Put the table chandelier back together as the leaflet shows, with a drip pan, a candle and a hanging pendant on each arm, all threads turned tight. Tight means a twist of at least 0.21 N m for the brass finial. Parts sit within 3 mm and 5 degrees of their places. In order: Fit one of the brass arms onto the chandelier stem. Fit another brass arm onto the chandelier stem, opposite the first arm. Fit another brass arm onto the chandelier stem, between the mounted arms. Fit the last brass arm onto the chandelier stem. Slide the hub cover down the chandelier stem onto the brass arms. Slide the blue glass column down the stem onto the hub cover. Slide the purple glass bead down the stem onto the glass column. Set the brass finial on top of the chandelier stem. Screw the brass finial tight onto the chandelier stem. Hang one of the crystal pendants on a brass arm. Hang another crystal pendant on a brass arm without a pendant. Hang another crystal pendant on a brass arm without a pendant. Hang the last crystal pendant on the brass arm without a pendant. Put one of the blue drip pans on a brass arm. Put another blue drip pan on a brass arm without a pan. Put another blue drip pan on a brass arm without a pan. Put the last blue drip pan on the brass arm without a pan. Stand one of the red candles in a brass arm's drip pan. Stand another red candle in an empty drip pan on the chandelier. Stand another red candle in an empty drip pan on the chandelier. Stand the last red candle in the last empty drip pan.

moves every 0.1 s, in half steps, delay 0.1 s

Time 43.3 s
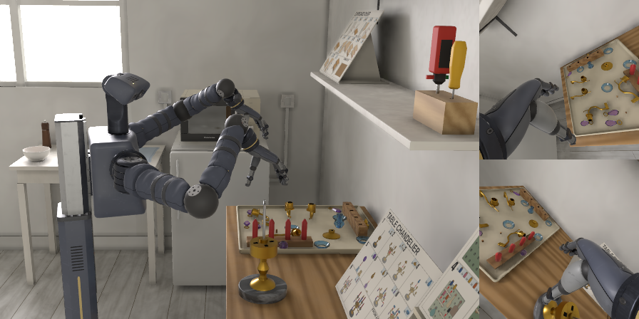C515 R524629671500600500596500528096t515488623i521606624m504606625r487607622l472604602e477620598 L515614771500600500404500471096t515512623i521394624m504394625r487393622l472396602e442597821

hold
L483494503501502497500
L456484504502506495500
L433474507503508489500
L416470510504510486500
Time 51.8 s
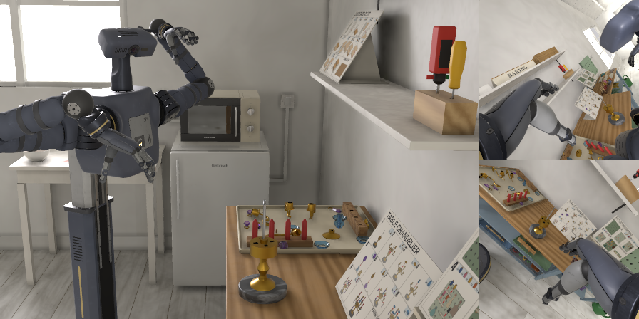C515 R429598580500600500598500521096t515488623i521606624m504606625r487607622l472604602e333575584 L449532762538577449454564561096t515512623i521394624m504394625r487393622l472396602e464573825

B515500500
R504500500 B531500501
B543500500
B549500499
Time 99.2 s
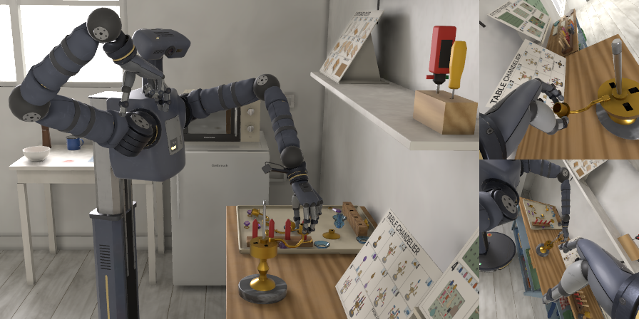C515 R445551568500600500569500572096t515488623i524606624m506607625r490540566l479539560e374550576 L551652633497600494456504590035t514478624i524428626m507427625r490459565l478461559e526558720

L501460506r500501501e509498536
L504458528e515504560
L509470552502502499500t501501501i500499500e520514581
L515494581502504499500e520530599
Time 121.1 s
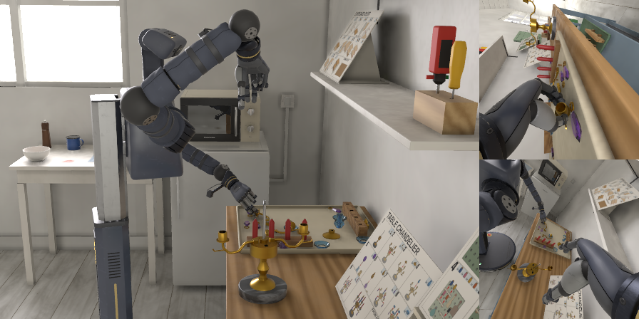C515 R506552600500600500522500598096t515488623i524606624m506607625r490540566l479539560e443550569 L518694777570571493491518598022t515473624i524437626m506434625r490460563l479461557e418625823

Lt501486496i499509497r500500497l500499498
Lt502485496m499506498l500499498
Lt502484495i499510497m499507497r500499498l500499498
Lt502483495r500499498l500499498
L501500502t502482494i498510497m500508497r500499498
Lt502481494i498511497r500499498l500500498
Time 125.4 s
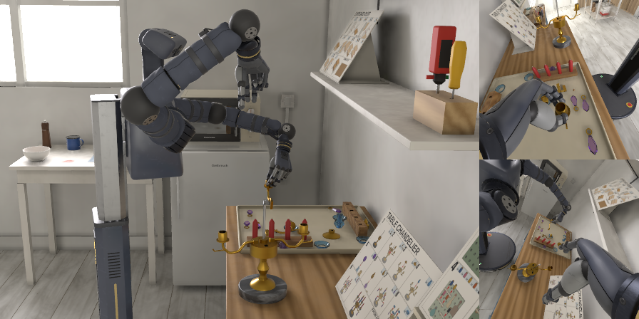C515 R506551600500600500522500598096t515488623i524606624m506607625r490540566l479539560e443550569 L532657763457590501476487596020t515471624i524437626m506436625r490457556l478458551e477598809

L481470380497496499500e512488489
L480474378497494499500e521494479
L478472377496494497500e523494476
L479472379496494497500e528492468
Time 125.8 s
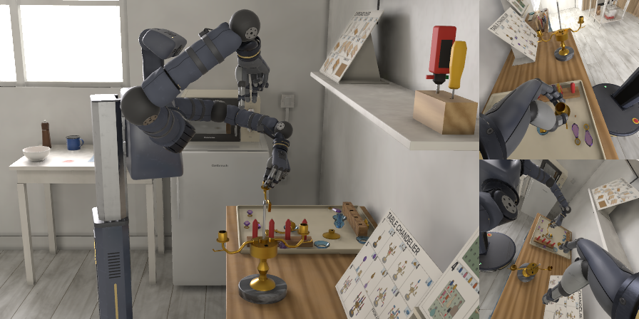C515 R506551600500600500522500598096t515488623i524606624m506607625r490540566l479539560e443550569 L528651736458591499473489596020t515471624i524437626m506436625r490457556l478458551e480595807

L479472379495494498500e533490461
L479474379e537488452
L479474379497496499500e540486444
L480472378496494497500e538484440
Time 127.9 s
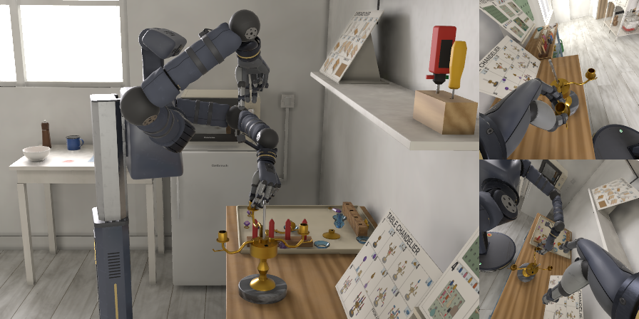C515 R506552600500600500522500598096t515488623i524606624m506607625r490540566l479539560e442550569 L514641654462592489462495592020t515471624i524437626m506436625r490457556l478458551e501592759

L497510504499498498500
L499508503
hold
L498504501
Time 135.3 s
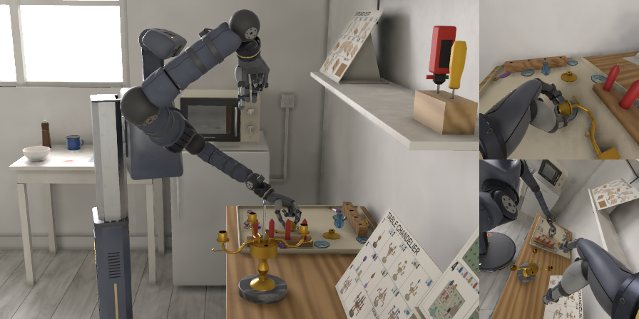C515 R506551600500600500522500598096t515488623i524606624m506607625r490540566l479539560e443550569 L553694747518578441402515489027t515475624i524432625m506432625r490459566l478461560e455631809

Lt504467486i498515495m499515493
Lt503471488r500500497
Li498515495m499515494r500500497l501499497
hold
Lr500500497
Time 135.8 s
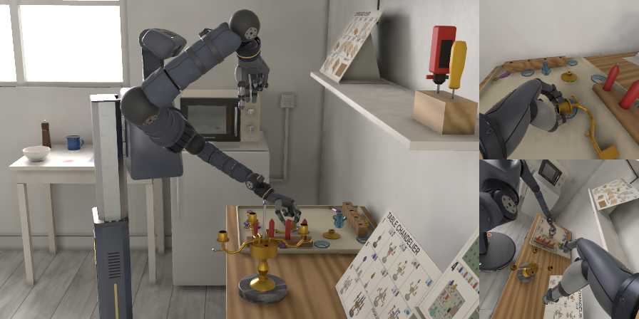C515 R506552600500600500522500598096t515488623i524606624m506607625r490540566l479539560e443550569 L553694747518578441402515489019t516469623i524434624m505434624r490460562l479461556e455631809

Lr500500497l500500498
hold
L500500500502500499500i498516495r500499497l500500498
L498494497510500501500
L498488492520498503500
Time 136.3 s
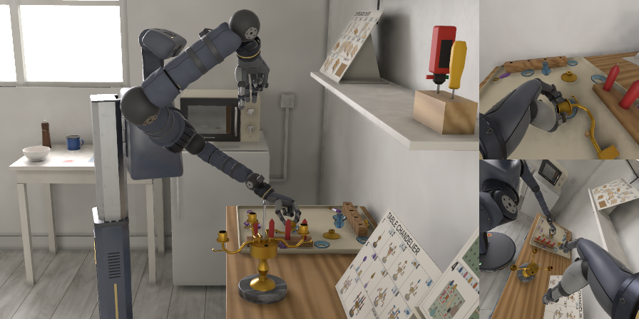C515 R506552600500600500522500598096t515488623i524606624m506607625r490540566l479539560e443550569 L553694747518579441402515489019t516469623i523434624m505434624r490459558l479460553e455631809

L499484489529498502500t502472489r499499499l500499499
L499480489533496502500t501475491i498514496m501514495r499499499
L500478488533496502500t500480493i499511497m501511496
L499480487533496502500t501477491i499512496m501513495r500499499l500499499
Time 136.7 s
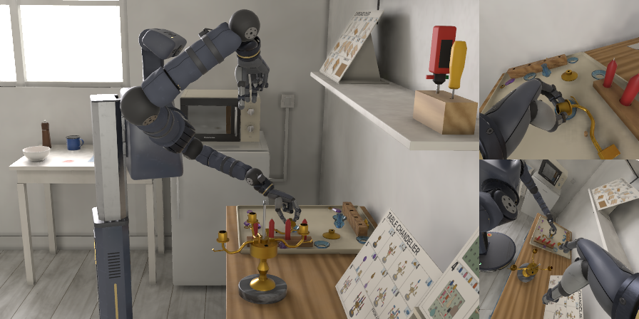C515 R506551600500600500522500598096t515488623i524606624m506607625r490540566l479539560e443550569 L552691745517590461402515490019t516469623i523435625m506434625r490458557l479459552e453637804

L500480484534496504500t501474489i498514496m500514494
L500482484534496504500t501473488i498514495m499515493r500499499e532496480
L499482482536498503500t501473489
L500484479536498503500
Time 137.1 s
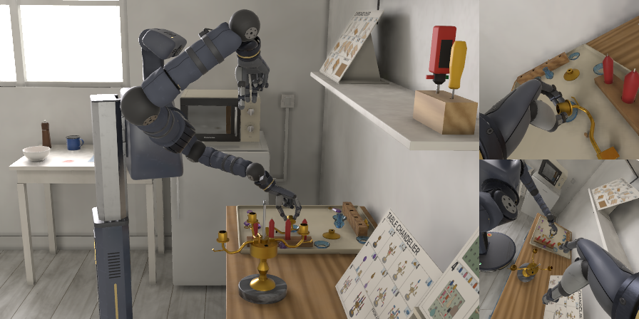C515 R506551600500600500522500598096t515488623i524606624m506607625r490540566l479539560e443550569 L552687743516597482401515491019t515469623i523435625m506434625r490457556l478458551e458637801

L500486479533496502500
L500488479533496502500
L502490478534496504500
L502490478534496504500t502476491i498511496m500514494
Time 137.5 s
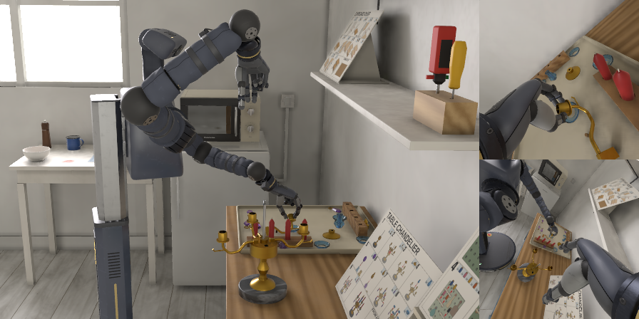C515 R506552600500600500522500598096t515488623i524606624m506607625r490540566l479539560e443550569 L552684740514599509401515492019t515469623i524435624m505434625r490457556l478458551e466637794

L501492477536498503500t501483494i499508498m500511496
L501494477536498503500e541490450
L501494477534496504500t501482494e540490448
L503496476533496502500i498509497e535492444
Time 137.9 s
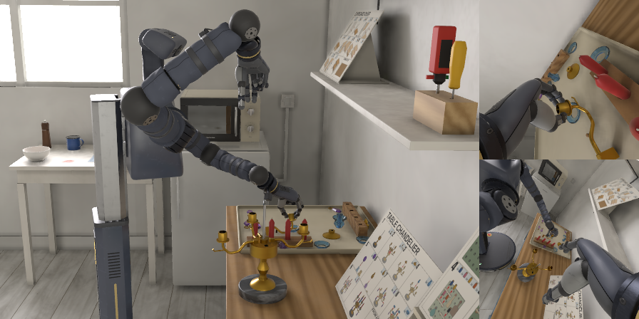C515 R506551600500600500522500598096t515488623i524606624m506607625r490540566l479539560e443550569 L552682736511593535401514494020t515469623i524435625m505434625r490457556l478458551e474636783

L502498474533496502500
L503498476534496504500
L503496476534496504500
L502492478530498501500
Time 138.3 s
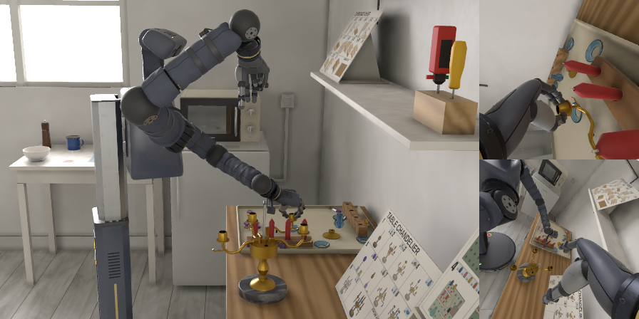C515 R506552600500600500522500598096t515488623i524606624m506607625r490540566l479539560e443550569 L553681732507581558401513494020t514469623i523436624m505434625r490457556l478458551e481634770

L499480487519500501500
L500470496
L500478500
hold
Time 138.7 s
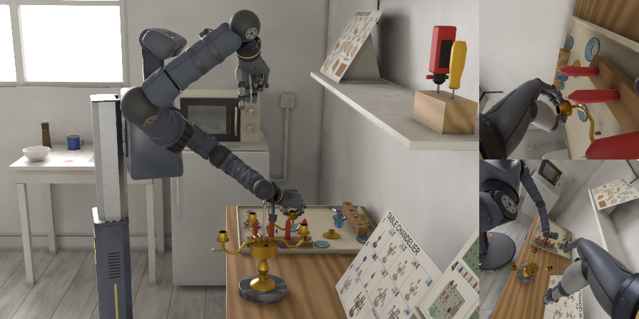C515 R506552600500600500522500598096t515488623i524606624m506607625r490540566l479539560e443550569 L553677729506572569401513495020t515470623i523436624m505434625r490457556l478458551e484632763

Lt501479492i499509497m500511495
Lt501476491i499511497m500513494
L500496500t502471488i498513496m500515493
L497476499500508500500
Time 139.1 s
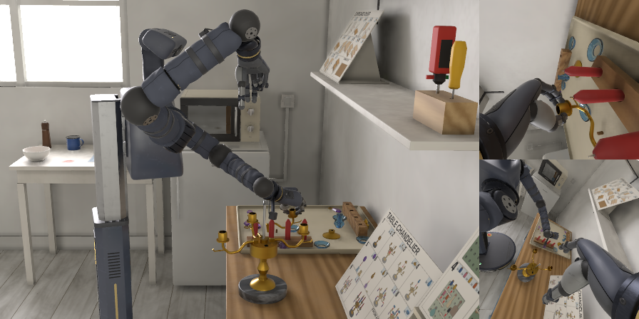C515 R506552600500600500522500598096t515488623i524606624m506607625r490540566l479539560e443550569 L553676729506572569401513495019t515470623i524436624m505435624r490457556l478458551e485632763

L495452496500516500500t502469487i498515495m500517493
L494428494500524500500e513468543
L493408492500530500500t502470488e515458551
L491390491501536502500t502471488i498513496m500516493e515452556
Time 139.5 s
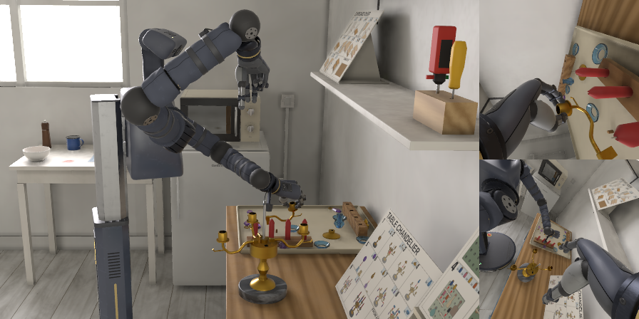C515 R506551600500600500522500598096t515488623i524606624m506607625r490540566l479539560e443550569 L553664728516572567401513509019t515470624i524437624m506435625r490457556l478458551e487626772

L491380491501540502500t502472489i498512496m500515494e513446557
L492378490500542500500t501473490i498511496m500514494e511442553
L492378490500542500500t501475491i498510497e508440548
L491376491500540500500t501476492m499513495e506438544
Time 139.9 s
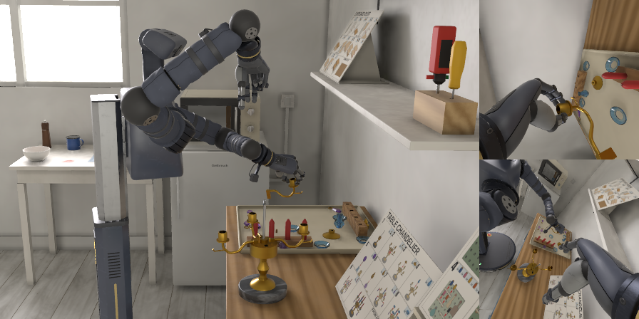C515 R506552600500600500522500598096t515488623i524606624m506607625r490540566l479539560e443550569 L552641725533572561407513535019t515470624i524437624m506435625r490457556l478458551e489617781

L492376490500540500500t501477492i498509497e504436541
L492378490501542502500m500512495e502434537
L492380490501542502500t501478492i498509497
L493392492498536501500t501479493
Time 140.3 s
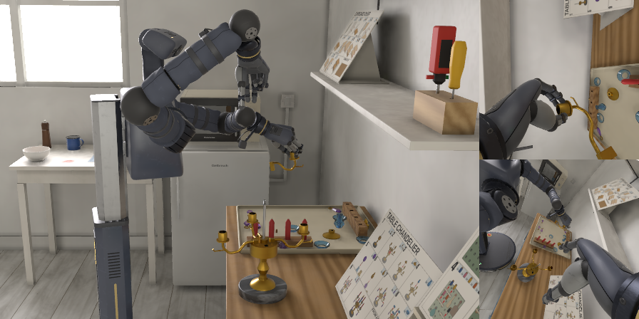C515 R506552600500600500522500598096t515488623i524606624m506607625r490540566l479539560e443550569 L550614723551572548423513563019t515470624i524437625m506435625r490457556l478458551e490603791

L495408496498530501500
L496428497500524500500
L496448497500518500500
L499472498
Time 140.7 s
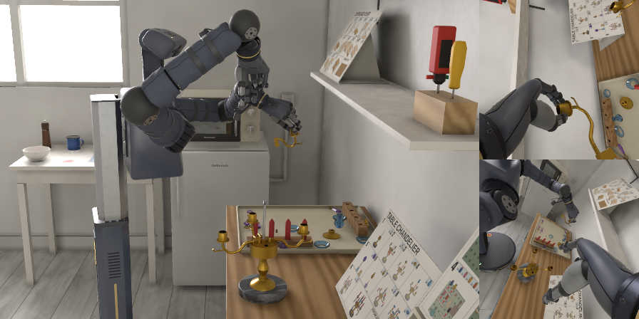C515 R506551600500600500522500598096t515488623i524606624m506607625r490540566l479539560e443550569 L549594721561572534440513579019t515471624i524437624m507435625r490457556l478458551e489593795

L500490500
L500498500t501477492
hold
hold
B500500495
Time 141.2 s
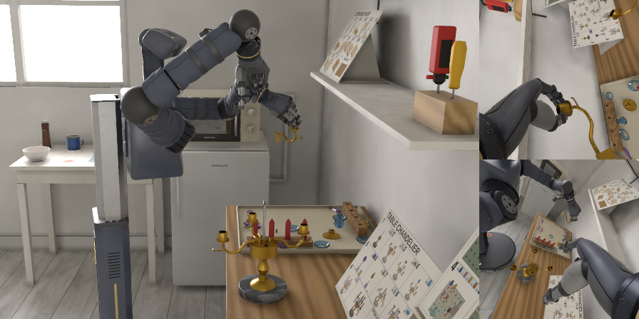C515 R506552600500600500522500598096t515488623i524606624m506607625r490540566l479539560e443550569 L549590721562572532443513582019t515471624i524437624m507435625r490457556l478458551e489591796

B500500486
B500500475
R498500497 L498498497500502500500 B500500465
B500500456
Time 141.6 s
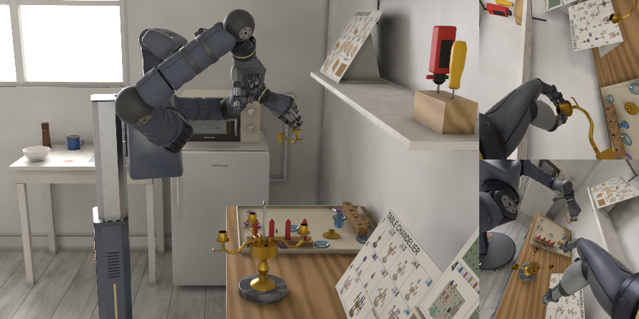C515 R503551597500600500526500597096t515488623i524606624m506607625r490540566l478539560e438550568 L550591716563572529447513584019t515471624i524437624m507435625r490457556l478458551e493591793

R496500497 B500500447
L499500498t502477492m499512495 B500500440
B500500434
R497500499 B500500429
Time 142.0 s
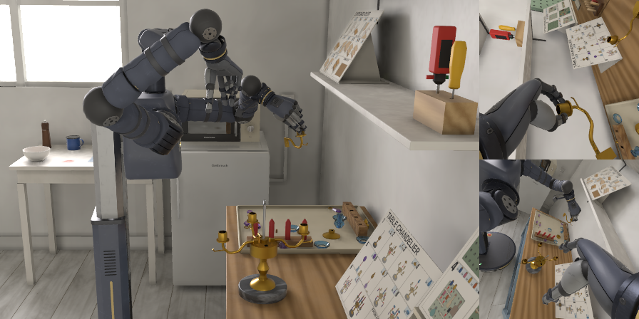C515 R486552585500600500540500591096t515488623i524606624m506607625r490540566l479539560e418550567 L552590694567572518461513591019t515471624i524437624m507435625r490457556l478458551e508591780

B500500425
L497498499 B500500423
B500500422
B500500421
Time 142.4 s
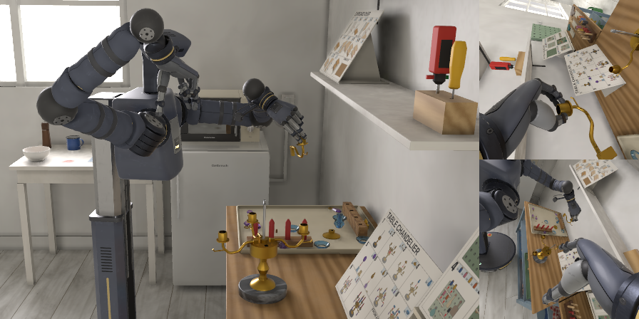C515 R460552572500600500560500580096t515488623i524606624m506607625r490540566l479539560e389550571 L549591664569572503483513598019t515471624i524437624m507435625r490457556l478458551e525591758

B500500422
B500500426
B500500430
B500500435
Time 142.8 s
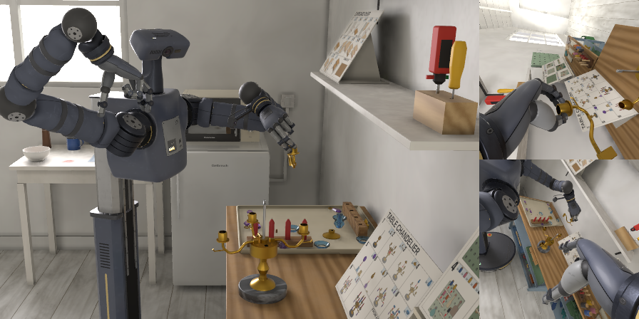C515 R430552566500600500577500564096t515488623i524606624m506607625r490540566l479539560e361550581 L538590634568572486506513599019t515471624i524437624m507435625r490457556l478458551e537591731

B500500441
B500500449
B500500458
B500500467
